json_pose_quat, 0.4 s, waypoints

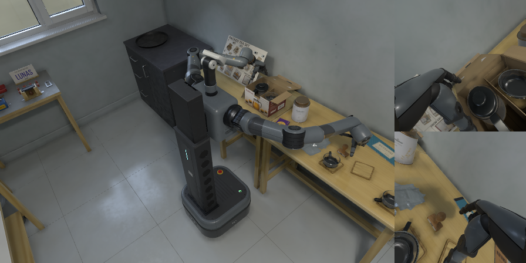R 526 -613 870, 2 -5 -100, 96 26 1, 71, tips 17 -13 122, 29 105 123, 6 44 75, -13 40 67. L 566 148 953, 0 1 -100, -99 11 0, 70, tips 17 13 122, 29 -104 124, 6 -43 75, -13 -40 66. Base. Camera -653 -1007 2055, 36 63 -69, 80 -58 -11
{"right": {"position": [0.526, -0.613, 0.870], "rotation": [0.023, 0.607, 0.794, -0.012], "gripper": 0.071, "thumb": [0.017, -0.013, 0.122], "index": [0.029, 0.105, 0.123], "middle": [0.006, 0.044, 0.075], "ring": [-0.013, 0.040, 0.067]}, "left": {"position": [0.566, 0.148, 0.953], "rotation": [0.001, -0.667, 0.745, 0.003], "gripper": 0.070, "thumb": [0.017, 0.013, 0.122], "index": [0.029, -0.104, 0.124], "middle": [0.006, -0.043, 0.075], "ring": [-0.013, -0.040, 0.066]}, "base": [0.000, 0.000, 0.000]}

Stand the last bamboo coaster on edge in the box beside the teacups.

{"right": {"position": [0.523, -0.694, 0.798], "rotation": [0.026, 0.625, 0.780, -0.017], "middle": [0.006, 0.044, 0.074]}, "left": {"position": [0.567, 0.148, 0.953], "rotation": [0.001, -0.667, 0.745, 0.004], "index": [0.029, -0.106, 0.124], "middle": [0.006, -0.044, 0.074]}}
